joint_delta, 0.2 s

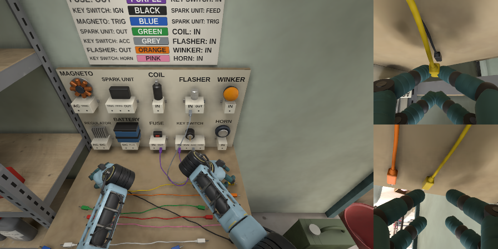R joints 28 -10 -31 63 -37 -97 5, 541 -158 876, 27 -64 -72, 92 40 -1, 23, tips 19 -20 131, 19 19 131, -19 20 131, -19 -19 131. L joints 7 1 -7 92 -43 -74 -26, 538 339 891, 47 63 -62, -80 60 0, 5, tips 18 9 130, 19 -12 131, -19 -5 132, -19 4 132. Torso joints 792. Base. Head 0 41. Camera 138 1 1500, 75 0 -66, 0 -100 0

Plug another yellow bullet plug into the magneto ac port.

R500500500500500501500501t500500500i500500500m500500500r500500500 L450540491575580555412495t501466475i500548454m500546449r500454449 B500500500 E500500
